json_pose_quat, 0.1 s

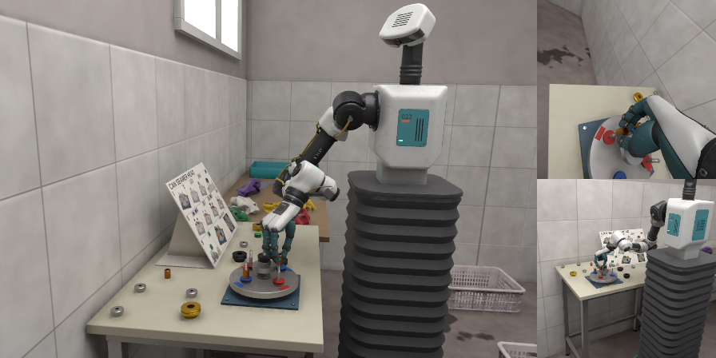R 304 -371 973, 0 0 -100, 71 -70 0, 11, tips 15 33 124, 24 59 125, 6 58 126, -10 42 58, -22 41 53. Base. Camera 1303 -315 1379, -98 -9 -20, -9 100 2
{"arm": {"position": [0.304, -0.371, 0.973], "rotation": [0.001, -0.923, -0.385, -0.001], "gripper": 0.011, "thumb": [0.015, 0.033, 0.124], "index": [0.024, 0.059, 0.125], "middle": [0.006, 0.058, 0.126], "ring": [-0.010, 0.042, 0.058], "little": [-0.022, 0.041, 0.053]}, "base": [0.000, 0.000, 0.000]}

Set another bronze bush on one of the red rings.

{"arm": {"position": [0.304, -0.371, 0.965], "rotation": [0.000, -0.923, -0.385, -0.001], "gripper": 0.000, "thumb": [0.015, 0.039, 0.122], "index": [0.023, 0.055, 0.124], "middle": [0.006, 0.054, 0.124], "ring": [-0.010, 0.042, 0.057]}}
